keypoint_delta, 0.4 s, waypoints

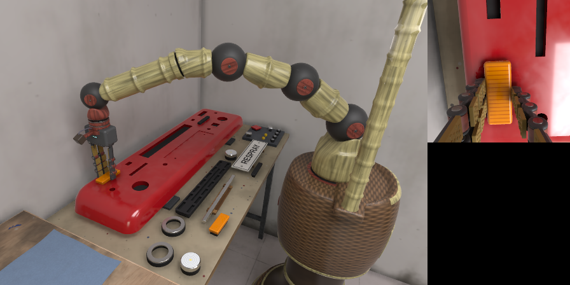R -353 553 822, 0 100 0, 90 0 -43, 33. Base. Camera 1471, 2 46 89, 100 -3 0

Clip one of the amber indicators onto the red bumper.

R501514499529500487471499515 B500500500
